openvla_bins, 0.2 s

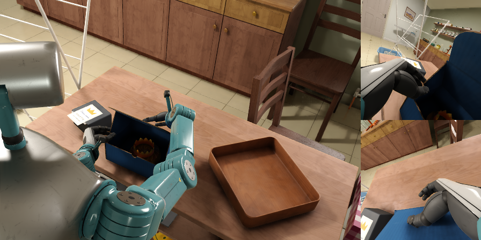R -106 5 1376, -85 14 51, 52 4 85, 60, tips 17 9 124, 21 84 125, 4 84 125. L -251 47 1298, 60 -13 79, 73 49 -48, 9, tips 16 -35 124, 22 -58 126, 4 -58 125. Base. Camera 1778, 9 -76 -65

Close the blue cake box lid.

127 129 128 128 128 128 158 127 128 128 128 128 128 128 128 128 120 140 111 130 126 131 86 128 133 128 128 123 128 128 123 128 128 128 128
